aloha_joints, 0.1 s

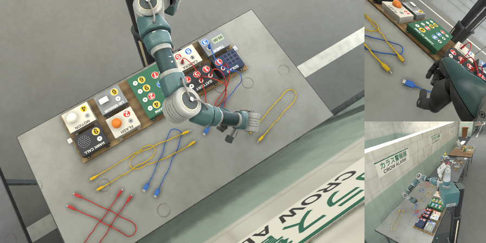R joints 87 50 -123 78 -66 90 41, 420 -340 65, -7 -18 -98, -96 29 1, 16, tips 17 25 107, 17 68 108, 6 44 74, -10 40 66, -22 39 60. Torso joints 790. Base. Camera 389 -635 1187, -9 22 -97, 91 40 0
[1.519, 0.877, -2.148, 1.359, -1.155, 1.576, 0.717, 0.17, 0.017, 0.025, 0.107, 0.017, 0.068, 0.108, 0.006, 0.044, 0.074, -0.010, 0.040, 0.066, -0.022, 0.039, 0.060, 0.790, 0.000, 0.000, 0.000]

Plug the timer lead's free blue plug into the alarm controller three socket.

[1.445, 0.759, -2.205, 1.290, -1.280, 1.589, 0.820, 0.17, 0.017, 0.025, 0.107, 0.017, 0.068, 0.108, 0.006, 0.044, 0.074, -0.010, 0.040, 0.065, -0.021, 0.039, 0.059, 0.789, 0.000, 0.000, 0.000]
